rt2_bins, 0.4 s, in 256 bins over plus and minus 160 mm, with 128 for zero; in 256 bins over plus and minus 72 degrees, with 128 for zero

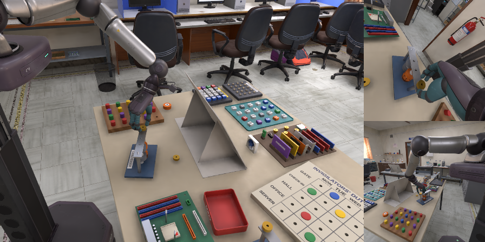R 459 114 131, 0 0 -100, -63 -78 0, 31, tips 15 24 125, 23 70 125, 6 70 125, -10 40 66, -22 40 59. Camera 604 -729 749, 1 82 -57, 100 1 4

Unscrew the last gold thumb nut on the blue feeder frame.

0 128 128 127 128 128 128 196 128 127 128 128 123 128 128 123 128 128 128 128 128 128 128
